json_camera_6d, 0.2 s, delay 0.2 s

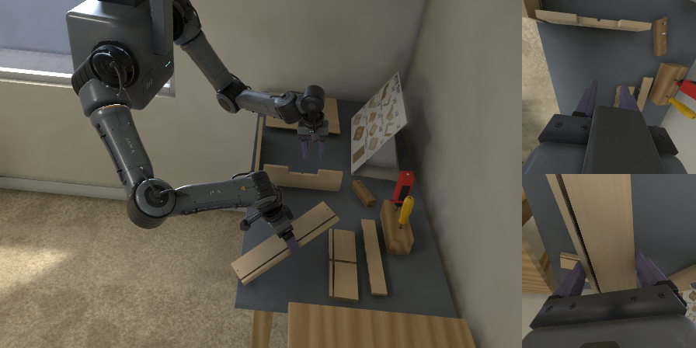R 78 193 1528, 34 66 67, -43 -52 73, 85. L 171 -66 1678, 7 76 65, 98 5 -17, 42. Base. Camera 1192, 8 -79 -61
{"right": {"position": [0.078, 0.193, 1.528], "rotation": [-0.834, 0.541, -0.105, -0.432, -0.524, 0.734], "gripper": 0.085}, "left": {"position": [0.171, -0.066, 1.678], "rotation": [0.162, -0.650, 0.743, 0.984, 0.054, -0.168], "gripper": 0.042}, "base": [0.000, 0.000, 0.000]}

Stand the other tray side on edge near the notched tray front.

{"right": {"position": [0.152, 0.162, 1.507], "rotation": [-0.782, 0.493, 0.382, -0.133, -0.731, 0.670], "gripper": 0.075}, "left": {"position": [0.181, -0.057, 1.578], "rotation": [-0.118, -0.651, 0.750, 0.979, -0.201, -0.020], "gripper": 0.042}, "base": [0.000, 0.000, 0.000]}
